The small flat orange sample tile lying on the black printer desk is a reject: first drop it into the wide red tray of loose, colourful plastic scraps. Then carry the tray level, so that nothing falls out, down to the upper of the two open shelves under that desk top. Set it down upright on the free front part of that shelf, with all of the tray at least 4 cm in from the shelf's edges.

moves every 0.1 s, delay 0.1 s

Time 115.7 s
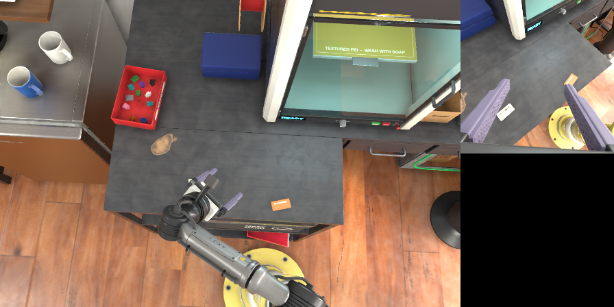C574 R497752304544575549571504430080e530694233

hold
R504504500500498500500
R509509499500494500500
R517517498500490499500
R524524497500486499500
R529529497501482499500
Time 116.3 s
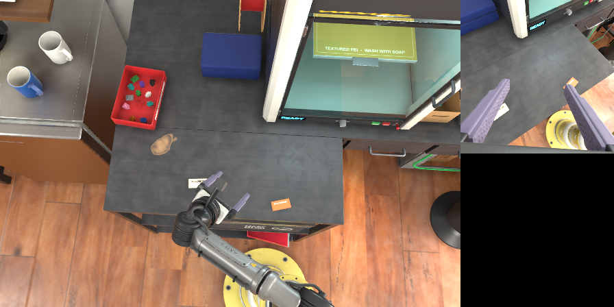C574 R503757303539575554579504438080e535693230

R532532497501480499500
R533533496500480499500
R532534495500480499500
R531535495500480499500
R529535495500481499500
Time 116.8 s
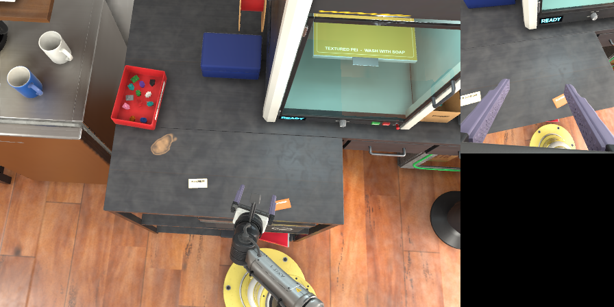C574 R520775301517574565596502472080e553695215

R526536496500483499500
R524537496501484499500
R522537496501485499500
R519538495500486500500
R517537496500488500500
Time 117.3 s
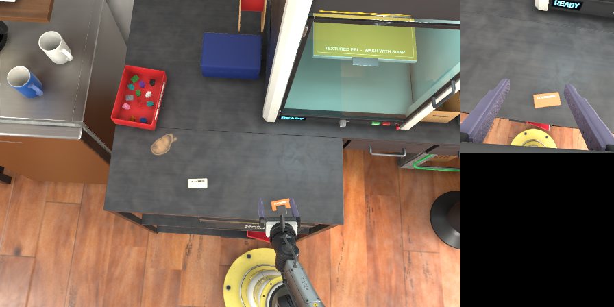C574 R534796299498573568600500503080e550702203

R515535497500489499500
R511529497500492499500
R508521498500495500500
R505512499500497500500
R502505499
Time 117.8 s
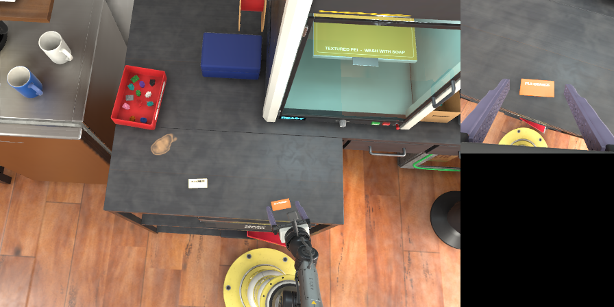C574 R541811298487573567598500519080e540715202

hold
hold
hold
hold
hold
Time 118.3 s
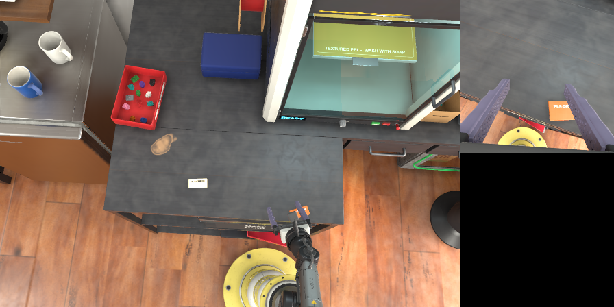C574 R541812298487573567598500519080e540716203

R502500500499505501474
R504500500497511502500
R507501499496518502500
R509501499496524503500
R510501498496528503500
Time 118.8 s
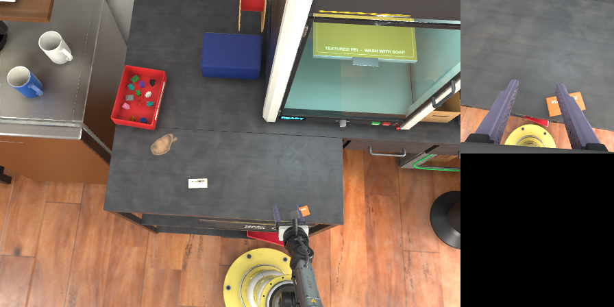C574 R543812297499576565600503499054e543714203

R510501497496530502500
R510501497497530501500e509501516
R510501497497530500500e504502520
R510500497498531499500
R509500496499531498500
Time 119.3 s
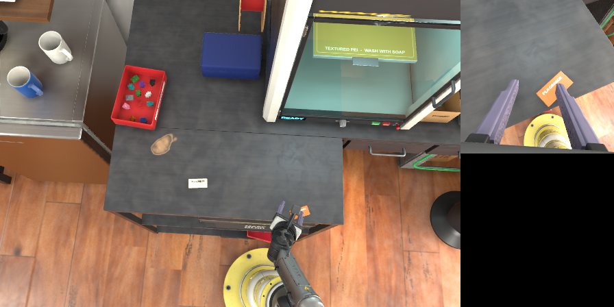C574 R548812296530580552583504445054e548713211

R509500496501530496500
R508499496501529494500
R507499496502527492500
R506499497502524492500
R505499498502517493500
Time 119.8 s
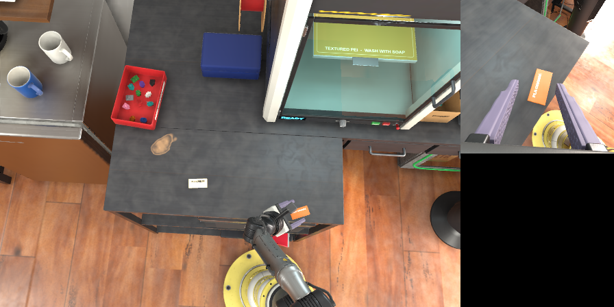C574 R552812294561574529543500410054e541715228

R503499498502511495500
R501500499501505497500
R501500500500502499500
hold
R500500500
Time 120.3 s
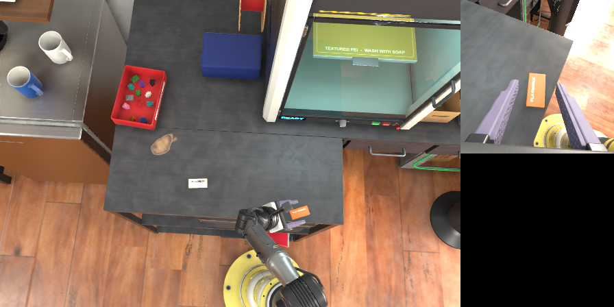C574 R554811293569569520529500404054e537717236

R500501500
R504506501
R508512502500499500500
R507514502
R504512501
R502507501
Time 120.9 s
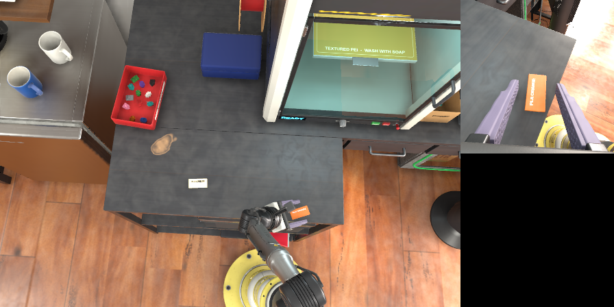C574 R556816294569569521529499404054e536718238

hold
R500501500
hold
R500501500500500501460
R500501500500500501460
R500501500500500500460
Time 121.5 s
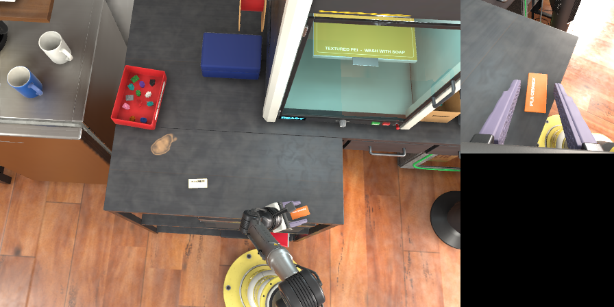C574 R556817294569570521529500404042e536719238

R500501500500500500466
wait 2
R500499501
R498492503500498500500
R494482505500495499500
R488470509501491499500
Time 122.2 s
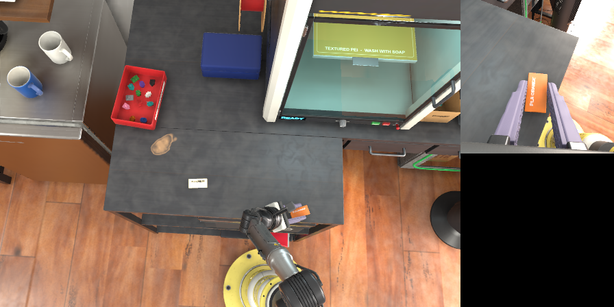C574 R556816294568570522531500405029e536718237

R482463514501489499500e508489482
R474465520501487499500
R466471526501485499500
R460482530501485498500
R456492532501485499500
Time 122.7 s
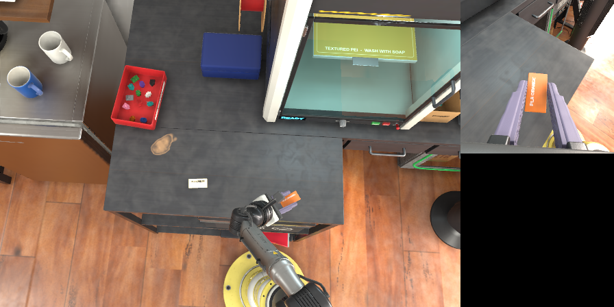C574 R544799303563568538551501414029e538713232

R455498533502485500500
R455500533502486500500
R454500533502486499500
R454499533502486499500
R454500532502486500500e481510515
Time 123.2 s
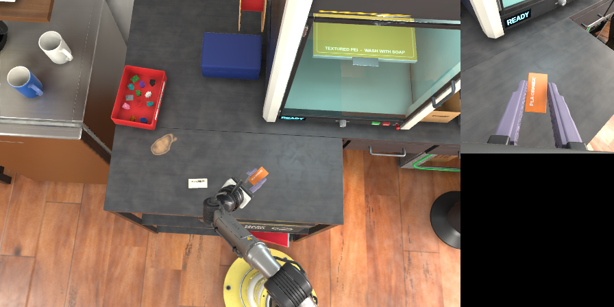C574 R519797321552565555572501430029e527715242

R454500532502486500500
R454499532502486500500
R454499532501485500500
R454500532501485500500
R454500532502486500500
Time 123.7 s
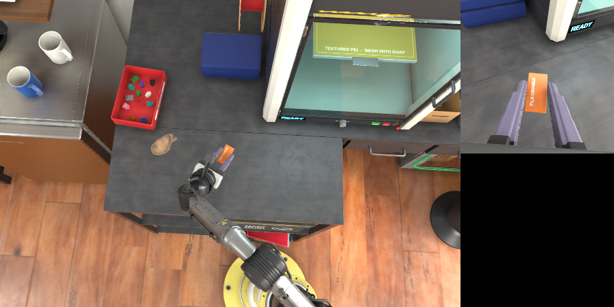C574 R494796339537564568587502451029e516720252

R454499531502486500500
R454499531502486499500
R453499532502486499500
R453500532502486500500
R454499531502485500500
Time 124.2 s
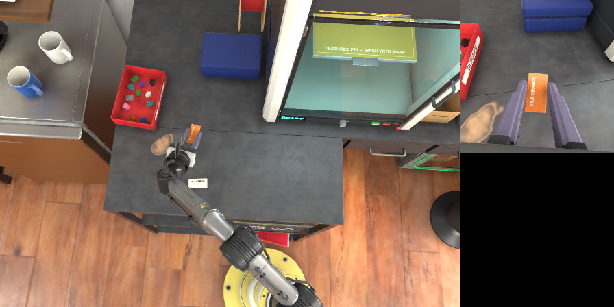C574 R469796356519561577597501475029e504727262

R454499531502485500500
R454499531502486500500
R454501531502486500500
R455504530502485500500
R457507529502484500500
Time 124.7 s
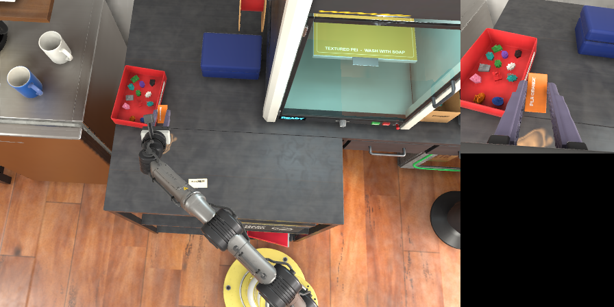C574 R443796373498559581600501502029e493737273

R460510526502484501500
R465513522502485501500
R474512517502488501500
R484508512501492501500
R493504506
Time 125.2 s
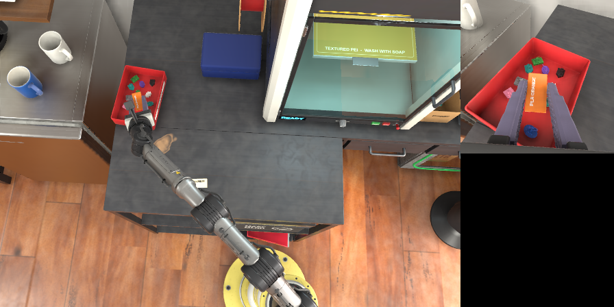C574 R423802385477556579596500528029e486750284

R498501502500499500500
hold
hold
hold
hold
R500500500500500500513
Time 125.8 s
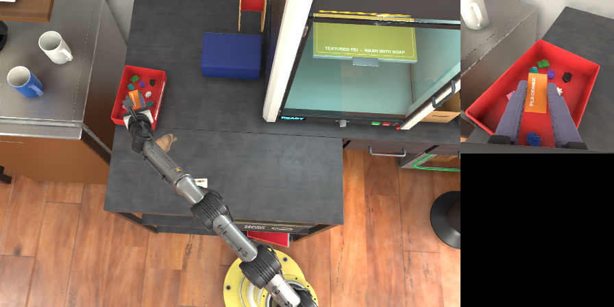C574 R421803387474556579595500531029e486752286

hold
hold
hold
R502500499500501500500
R505500499500504500500
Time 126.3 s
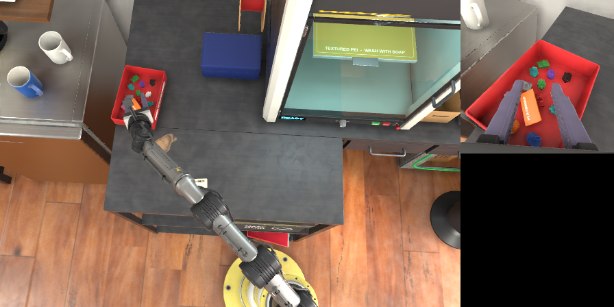C574 R421803387474556579595500531042e486752286

R509499498499508500500e499504496
R513499497499511500500
R516499496499513500500
R517499495499514500500
R517499495498514500500
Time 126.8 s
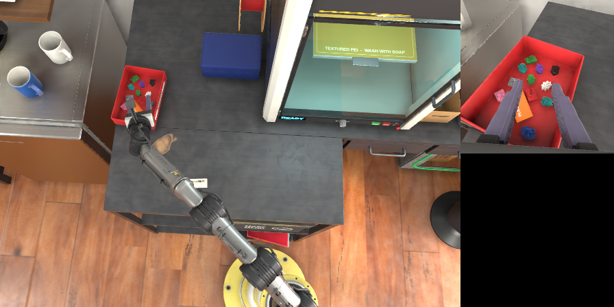C574 R427803385486557581599501516042e485753284

R517499495498514500500
R517499496499514499500
R516500496499513499500
R514500496499511500500
R510499497499508500500
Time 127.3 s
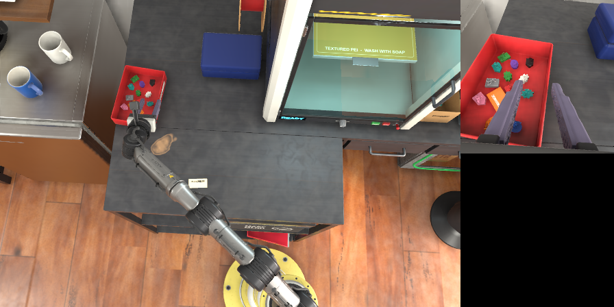C574 R436802383508559580600500490042e483754283

R505500498
R502500499500502500500
R500500500500501500500
hold
hold
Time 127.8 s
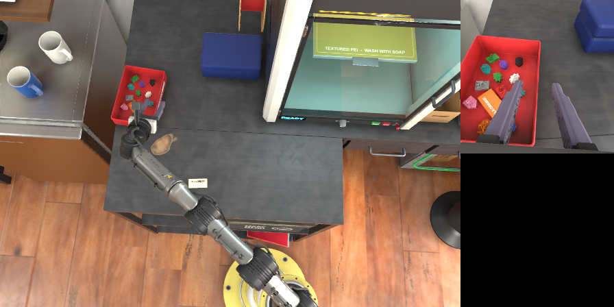C574 R438802382514560579598500482042e482755283

R501505500
R501511500
R501516500
R500518500
R500515500
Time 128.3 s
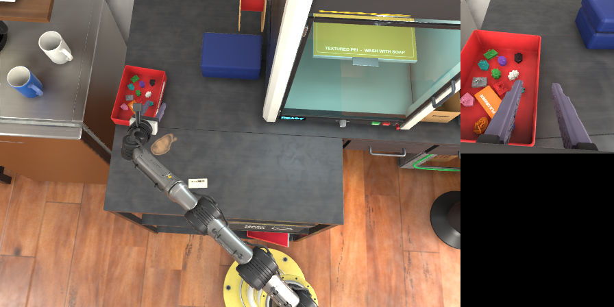C574 R439806382514560579598500482042e482757283

R500511500
R500506500
hold
hold
R500500500499500499460
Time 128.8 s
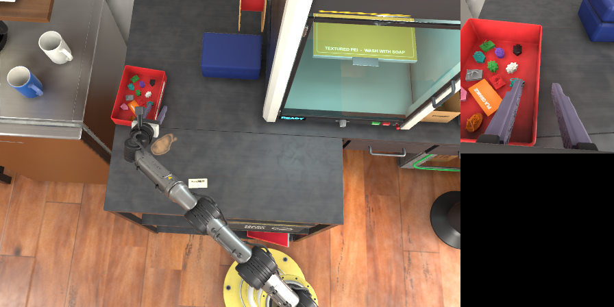C574 R439811382514560579598500482042e482759283

R500500500499500499460
R500500500500500500460
R500500500500500500473
R500500500500500500500
hold
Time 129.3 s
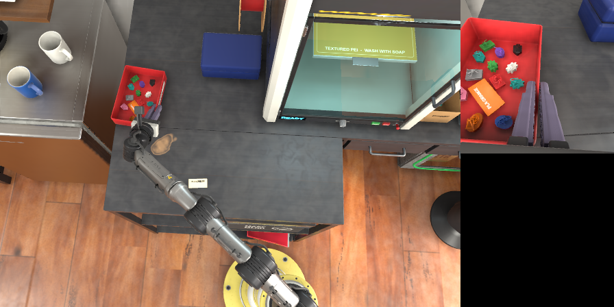C574 R439811382514560578598499482003e482759283

R500499500
R500494499
R500488498
R499481497
R499479496
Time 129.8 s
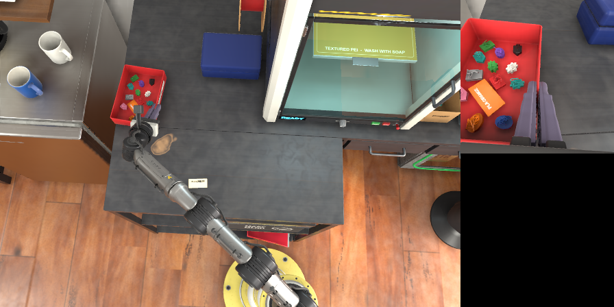C574 R439808381515561578598499482003e482758283

R499481497
R499487498
R500494499
hold
hold
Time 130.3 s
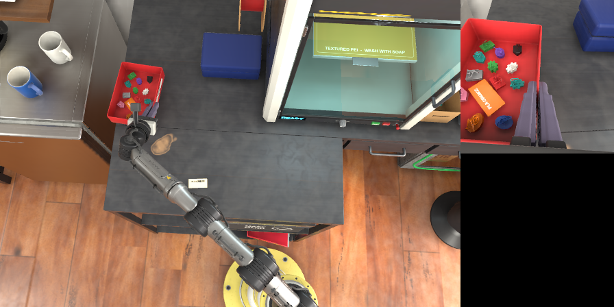C574 R439801380514560578598499482003e482753282

R500500490
R499499479
R498498467500499501500
R499500457500499501500
R498499450500499500500
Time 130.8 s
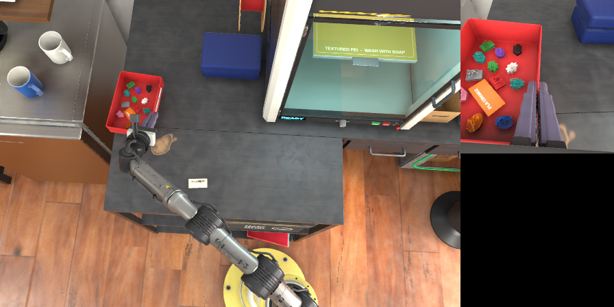C574 R438801369513560579599500484003e484746276

R499499447500499500500
R499499447500499500500e508482468
R499500446499499500500
R498500446499499500500
R499499446500499500500
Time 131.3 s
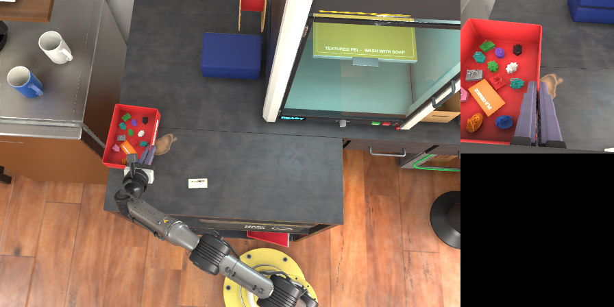C574 R438801340511560579599500486003e488734258

R499499446500499500500
R498499446500499500500
R498499446500499500500
R499499447500499500500
R498500446
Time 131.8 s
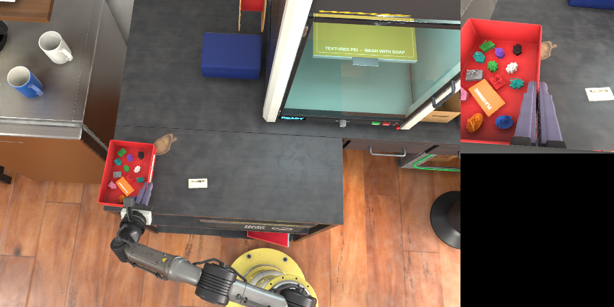C574 R437800310509560580599500489003e491727242

R498500446499499501500
R498499446
R499499446500499500500
R498499446
R498501446500499500500e502502476
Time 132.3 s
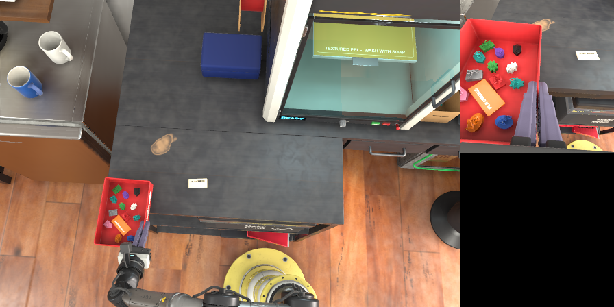C574 R436800281507560580600500491003e494724229

R499506447500499500500
R500514451500499500500
R502529462
R503543475
R505550488
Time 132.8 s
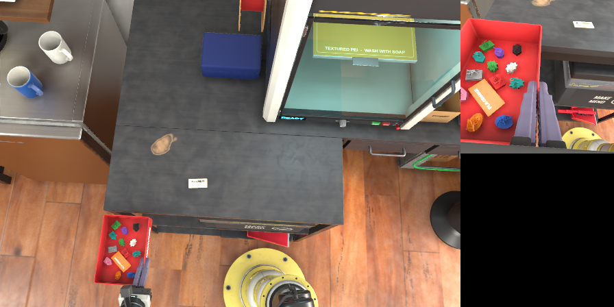C574 R437810256505560580600500493003e492727216

R505552496
R506554500
R505554501500499501500
R505553501
R506553501e488537498
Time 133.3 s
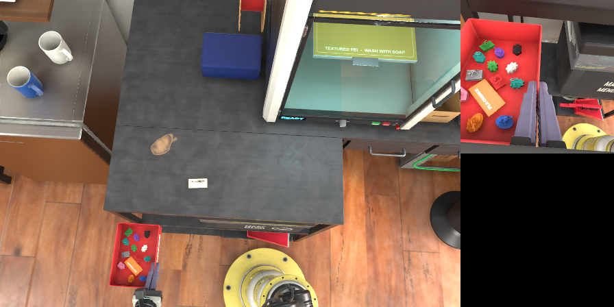C574 R439839255505560580600500493003e483743213

R506553500e489539498
R505553500e489540498
R506553500
R506553501
R505552501
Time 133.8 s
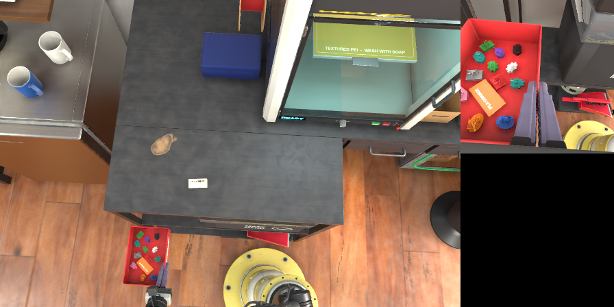C574 R443868255505560580600500493003e476765212

R505552502
R506552507
R507550512
R507546520
R508541528
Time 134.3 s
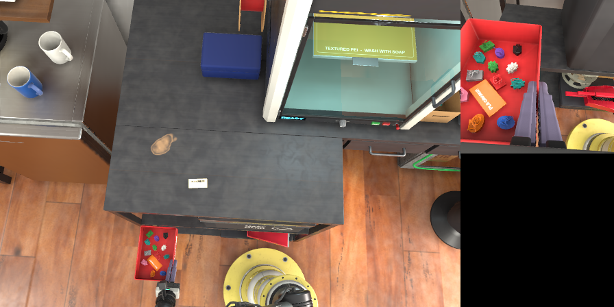C574 R446897259505560580600500493003e472790213

R508534535
R507526540
R506518544
R506512547
R506507549e509509535
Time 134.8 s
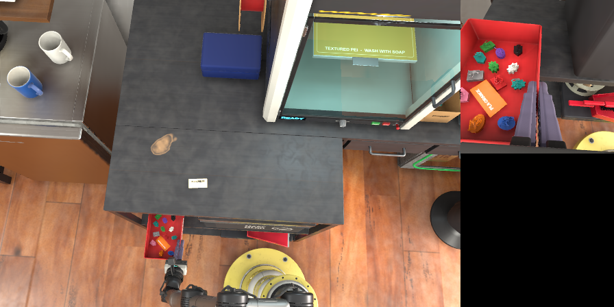C574 R450912281505560580600500493003e473806227

R506503549e511506535
R506502549e510505534
R505502549e509505533
R505502549e510506532
R506502548e510508531
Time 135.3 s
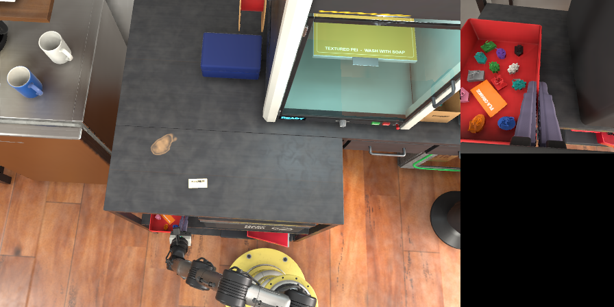C574 R453915308505560580600501494003e478810246

R505504545e510510528
R504506540e510513524
R503508529
R501508518
R500505508
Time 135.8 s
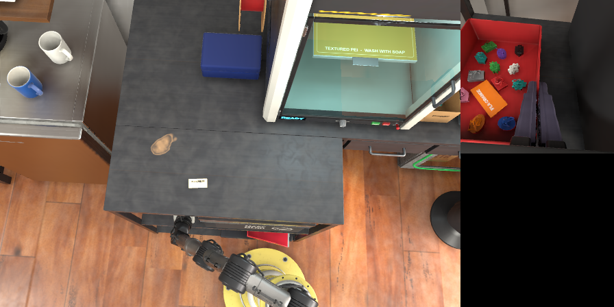C574 R456918328505560580600501493003e483816260

hold
R500499500500500500500
hold
hold
R500500500
R500502500
